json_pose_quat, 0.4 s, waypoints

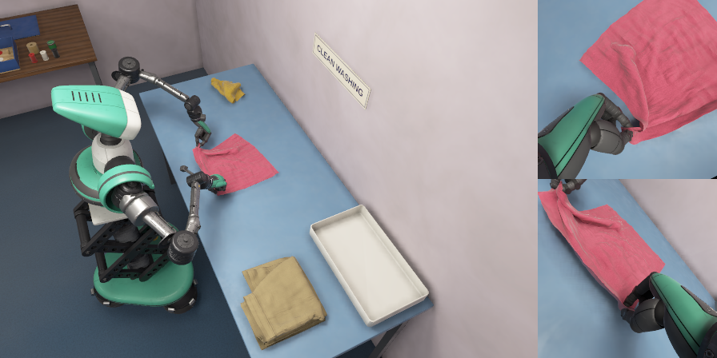R 409 -129 840, 0 0 -100, 90 43 0, 0, tips 14 44 122, 17 53 124, 6 45 63, -10 43 56, -22 42 51. L 427 165 857, -54 -26 -80, -83 0 56, 0, tips 12 -45 121, 17 -53 124, 7 -45 63, -10 -43 56, -22 -42 51. Base. Camera 124 -1248 2320, 28 57 -77, 91 -42 2
{"right": {"position": [0.409, -0.129, 0.840], "rotation": [0.001, 0.534, 0.846, -0.002], "gripper": 0.000, "thumb": [0.014, 0.044, 0.122], "index": [0.017, 0.053, 0.124], "middle": [0.006, 0.045, 0.063], "ring": [-0.010, 0.043, 0.056], "little": [-0.022, 0.042, 0.051]}, "left": {"position": [0.427, 0.165, 0.857], "rotation": [0.292, 0.698, -0.643, -0.117], "gripper": 0.000, "thumb": [0.012, -0.045, 0.121], "index": [0.017, -0.053, 0.124], "middle": [0.007, -0.045, 0.063], "ring": [-0.010, -0.043, 0.056], "little": [-0.022, -0.042, 0.051]}, "base": [0.000, 0.000, 0.000]}

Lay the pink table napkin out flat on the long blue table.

{"right": {"position": [0.401, -0.130, 0.837], "rotation": [0.000, 0.533, 0.846, -0.003], "thumb": [0.019, 0.072, 0.107], "index": [0.022, 0.025, 0.108], "ring": [-0.010, 0.043, 0.055], "little": [-0.021, 0.042, 0.051]}, "left": {"position": [0.418, 0.165, 0.856], "rotation": [0.293, 0.698, -0.643, -0.119], "thumb": [0.019, -0.071, 0.107], "index": [0.023, -0.025, 0.108], "ring": [-0.011, -0.043, 0.056]}}
